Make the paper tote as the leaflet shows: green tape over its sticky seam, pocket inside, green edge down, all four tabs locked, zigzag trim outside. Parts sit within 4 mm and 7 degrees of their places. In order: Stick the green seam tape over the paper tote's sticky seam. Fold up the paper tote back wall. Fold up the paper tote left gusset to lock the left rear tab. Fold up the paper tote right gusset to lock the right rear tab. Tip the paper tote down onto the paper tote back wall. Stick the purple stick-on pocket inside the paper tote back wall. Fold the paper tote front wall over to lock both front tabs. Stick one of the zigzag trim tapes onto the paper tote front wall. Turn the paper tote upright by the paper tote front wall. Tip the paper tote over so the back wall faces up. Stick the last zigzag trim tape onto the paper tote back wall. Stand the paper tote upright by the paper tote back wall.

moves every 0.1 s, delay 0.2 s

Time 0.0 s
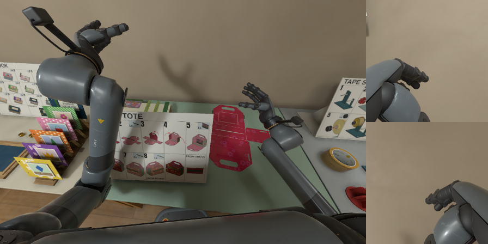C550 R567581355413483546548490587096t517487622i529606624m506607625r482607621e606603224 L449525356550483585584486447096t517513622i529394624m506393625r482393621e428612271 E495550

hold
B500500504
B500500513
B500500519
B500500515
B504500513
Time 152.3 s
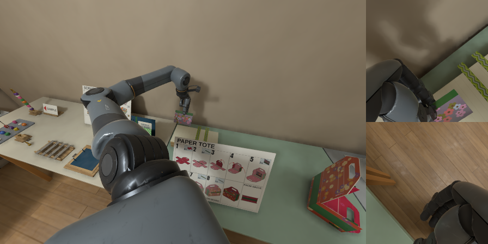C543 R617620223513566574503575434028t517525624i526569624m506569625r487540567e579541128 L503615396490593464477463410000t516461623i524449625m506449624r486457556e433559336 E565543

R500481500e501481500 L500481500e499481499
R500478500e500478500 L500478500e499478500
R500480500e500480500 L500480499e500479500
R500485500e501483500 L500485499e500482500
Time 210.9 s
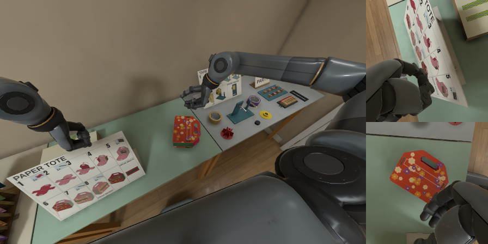C552 R504595356411544512544590493028t517524623i526569625m506569624r487540567e609540301 L422593309545572553548430553000t536423594i530390621m506460565r487463560e375538223 E481552

B500500575
R499499499 B500500578
R499499499 B500500581
B500500582
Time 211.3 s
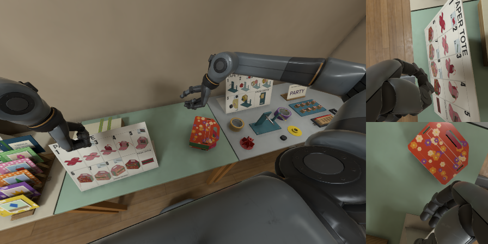C552 R503595356411544511544590493028t517524623i526569625m506569624r487540567e609541300 L422593309545572553548431553000t536423594i530390621m506460565r487463560e374538224 E481552

B500500581
B500500579
B500500578
B500500575
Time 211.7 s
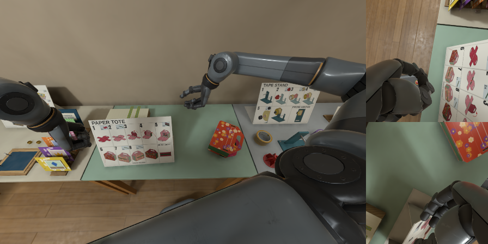C552 R503595356411544511544590493028t517524623i526569625m506569624r487540567e609541300 L422593309545572553548430553000t536423594i530390621m506460565r487463560e375538224 E481552

B500500571
B500500566
B500500560
B500500552
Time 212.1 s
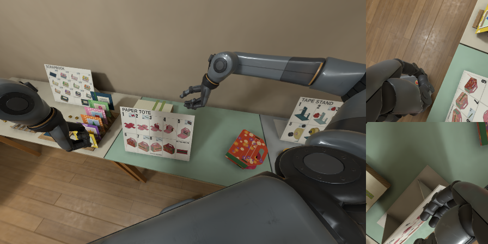C552 R503595356411544511544590493028t517524623i526569625m506569624r487540567e609541301 L422593309545572553548430553000t536423594i530390621m506460565r487463560e375538223 E481552

R502500500 B500500545
B500500537
B500500529
L501500501 B500500520
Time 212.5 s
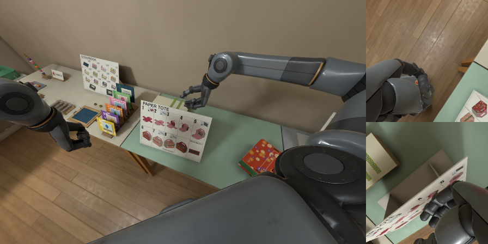C552 R504595356411544511544590493028t517524623i526569625m506569624r487540567e608541302 L422593309545572553548430553000t536423594i530390621m506460565r487463560e375538222 E481552

R501500500 B500500511
R502500500500501500500 L502499501 B502500503
B510500500
L501500501 B523500500
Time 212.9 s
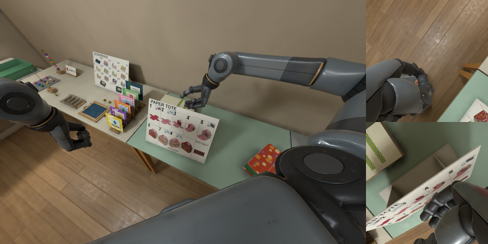C552 R504595357411544511544590493028t517524623i526569625m506569624r487540567e607541303 L422593310545572553548430553000t536423594i530390621m506460565r487463560e375538220 E481552

B536500500
B546500500
B553500500
B557500500
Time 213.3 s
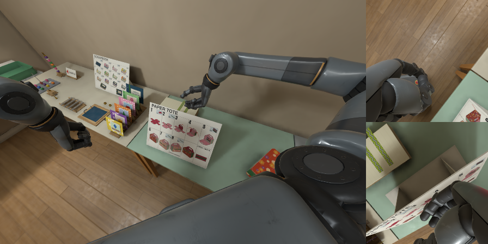C552 R504594357411544512543590494028t517524623i526569625m506569624r487540567e607541302 L422593310545572554548430553000t536423594i530390621m506460565r487463560e374538220 E481552

B557500500
B554500500
B548500500
B539500500
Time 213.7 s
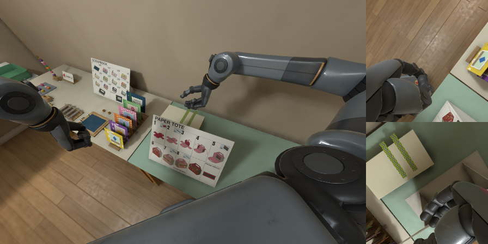C553 R504595356411544512544590493028t517524623i526569625m506569624r487540567e608540299 L423593309545572553548431554000t536423594i530390621m506460565r487463560e376538217 E481552

B527500500
B513500500
B503500498
L502497493 B499500493
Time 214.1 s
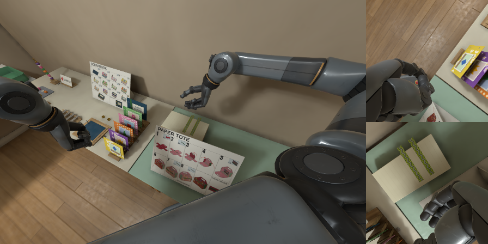C553 R504596356411544512544590492028t517524623i526569625m506569624r487540567e608540300 L423594309545572553548431554000t536423594i530390621m506460565r487463560e375538218 E481552

B499500485
B500500476
R500502504 B500500469
R501502504 L501501504 B500500462
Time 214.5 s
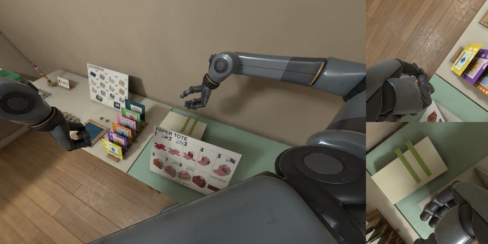C552 R504594357411544512544590493028t517524623i526569625m506569624r487540567e606541305 L422593310545572553548430553000t536423594i530390621m506460565r487463560e374538221 E481552

B500500456
B500500450
L501499498 B500500444
R501499499 B500500439
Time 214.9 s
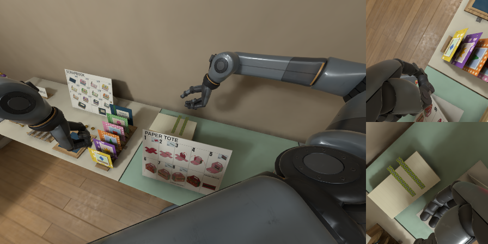C552 R504595356411544512544590493028t517524623i526569625m506569624r487540567e606540304 L423593309545572553548430553000t536423594i530390621m506460565r487463560e375538218 E481552

B500500434
B500500429
R501500500 B500500426
L502499500 B500500422
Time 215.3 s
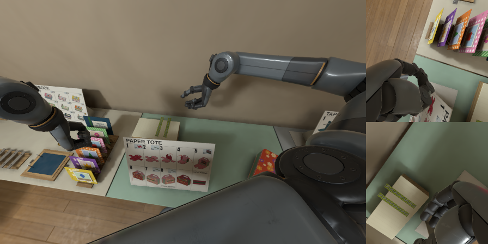C552 R504595356411544512544590493028t517524623i526569625m506569624r487540567e605540305 L423593310545572553548430553000t536423594i530390621m506460565r487463560e375538217 E481552

B500500419
B500500417
B500500417
B500500417
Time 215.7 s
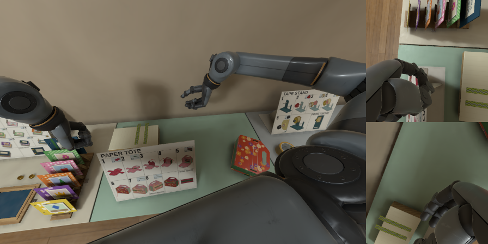C552 R504595357411544512544590493028t517524623i526569625m506569624r487540567e604540306 L423593310545572553548430553000t536423594i530390621m506460565r487463560e374539217 E481552

B500500416
B500500417
B500500420
B500500422
